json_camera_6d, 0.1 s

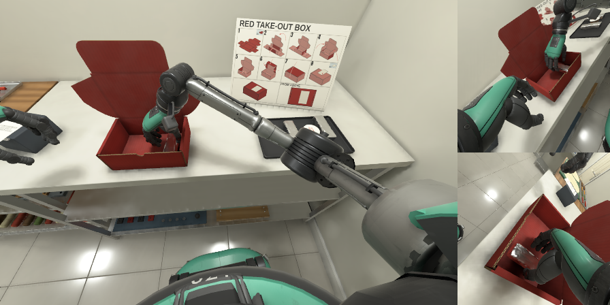R -195 -36 505, 8 50 86, -99 12 3, 50, tips 15 14 124, 21 79 125, 4 79 126, -12 80 122, -28 82 110. L -416 -8 344, 21 58 79, -39 79 -48, 41, tips 14 -19 125, 21 -75 126, 4 -75 125, -12 -75 122, -28 -76 109. Base. Head -11 46. Camera 430, 2 -61 -79
{"right": {"position": [-0.195, -0.036, 0.505], "rotation": [0.084, 0.857, -0.508, -0.993, 0.116, 0.030], "gripper": 0.050, "thumb": [0.015, 0.014, 0.124], "index": [0.021, 0.079, 0.125], "middle": [0.004, 0.079, 0.126], "ring": [-0.012, 0.080, 0.122], "little": [-0.028, 0.082, 0.110]}, "left": {"position": [-0.416, -0.008, 0.344], "rotation": [0.896, 0.213, -0.391, -0.394, 0.786, -0.476], "gripper": 0.041, "thumb": [0.014, -0.019, 0.125], "index": [0.021, -0.075, 0.126], "middle": [0.004, -0.075, 0.125], "ring": [-0.012, -0.075, 0.122], "little": [-0.028, -0.076, 0.109]}, "base": [0.000, 0.000, 0.000], "head": [-0.185, 0.797]}

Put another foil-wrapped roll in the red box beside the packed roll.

{"right": {"position": [-0.185, -0.057, 0.465], "rotation": [0.084, 0.857, -0.509, -0.993, 0.116, 0.032], "gripper": 0.049, "thumb": [0.015, 0.015, 0.124], "index": [0.021, 0.078, 0.125], "middle": [0.004, 0.078, 0.126], "ring": [-0.012, 0.080, 0.122], "little": [-0.028, 0.081, 0.109]}, "left": {"position": [-0.416, -0.007, 0.343], "rotation": [0.896, 0.213, -0.391, -0.394, 0.786, -0.476], "gripper": 0.041, "thumb": [0.015, -0.019, 0.125], "index": [0.021, -0.075, 0.125], "middle": [0.004, -0.075, 0.125], "ring": [-0.012, -0.075, 0.122], "little": [-0.028, -0.077, 0.109]}, "base": [0.000, 0.000, 0.000], "head": [-0.188, 0.797]}
